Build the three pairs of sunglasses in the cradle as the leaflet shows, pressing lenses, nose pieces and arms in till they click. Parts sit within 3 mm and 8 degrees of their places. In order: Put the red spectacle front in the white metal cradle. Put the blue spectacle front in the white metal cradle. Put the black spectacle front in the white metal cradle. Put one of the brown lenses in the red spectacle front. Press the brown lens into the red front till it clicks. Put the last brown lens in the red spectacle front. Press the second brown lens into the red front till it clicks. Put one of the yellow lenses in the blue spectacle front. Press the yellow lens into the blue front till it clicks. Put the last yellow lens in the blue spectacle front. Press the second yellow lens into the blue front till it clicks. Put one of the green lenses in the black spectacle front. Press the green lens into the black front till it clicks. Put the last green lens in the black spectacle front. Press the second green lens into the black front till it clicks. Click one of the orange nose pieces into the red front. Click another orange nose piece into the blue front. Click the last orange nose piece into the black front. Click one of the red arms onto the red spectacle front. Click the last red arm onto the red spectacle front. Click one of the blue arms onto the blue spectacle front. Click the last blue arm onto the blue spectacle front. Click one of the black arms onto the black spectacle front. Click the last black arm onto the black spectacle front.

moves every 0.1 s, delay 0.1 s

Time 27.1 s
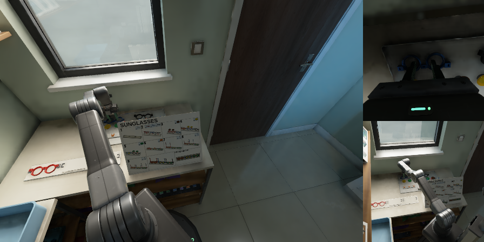C545 R378690443500600499598500519039e408596362 E454545

hold
R500498499501500500461
hold
hold
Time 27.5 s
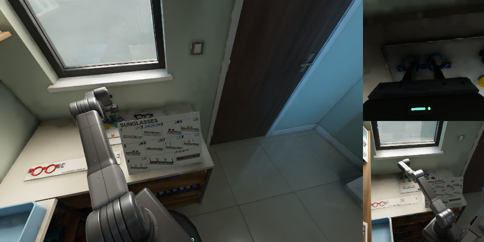C545 R378690443500600500598500519039e407597362 E454545

hold
hold
hold
R500499499
hold
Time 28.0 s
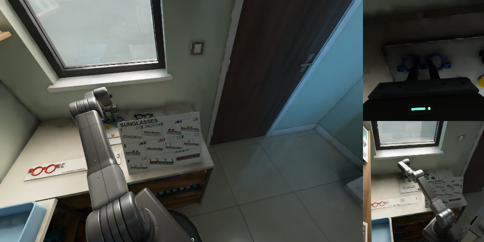C545 R378690443500600500598500519024e407596362 E454545

hold
R500487499
R500473497500499500500
R498464490500496500500
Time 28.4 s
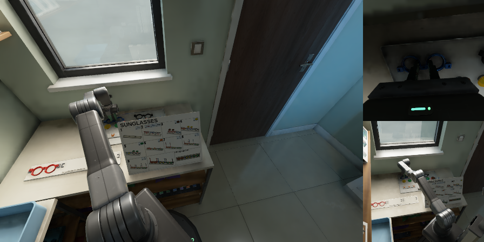C545 R378688443500600500598500519024e408595362 E454545

R495465480500491500500
R490476466500478500500
R487489454500464499500
R487497451500456499500
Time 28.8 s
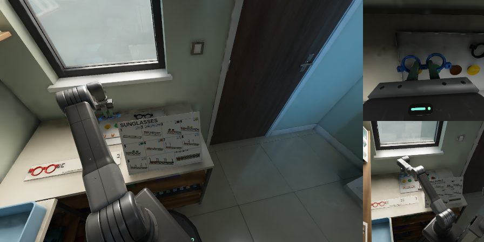C545 R376675435499600500593501536024e407578356 E454545

R487499453499454500500
R488501456499454500500
R489501459500454500500
R490501460500453500500
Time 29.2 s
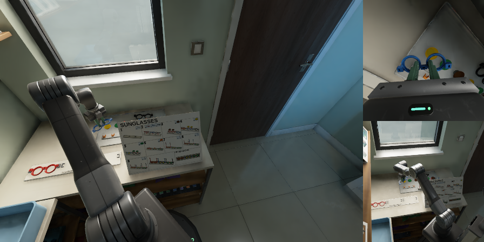C545 R370675415500600500550500587024e403564346 E454545

R490501461500453500500
R490501462500454500500
R490500462500454500500
R490501462500454500500
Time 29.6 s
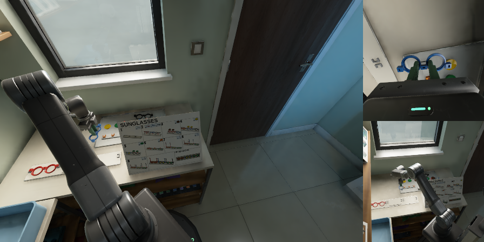C545 R365676399500600500481500598024e400556337 E454545

R490501461500453500500
R490501460500453500500
R489501459499454500500
R488501456499454500500
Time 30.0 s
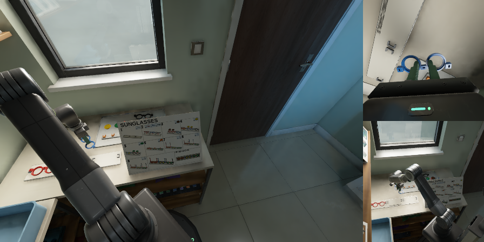C545 R360677380500600500417500555024e395549326 E454545

R488502453500454500500
R488505454500457500500
R489508458500463500500
R493513469499478500500
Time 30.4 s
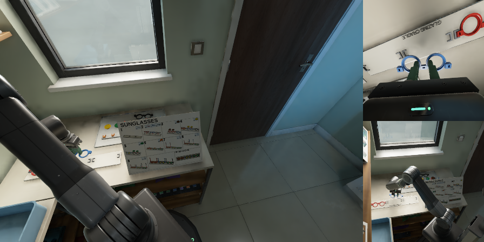C545 R355678363500600500400500499024e392547318 E454545

R496514482499492500500
R499510492
hold
hold
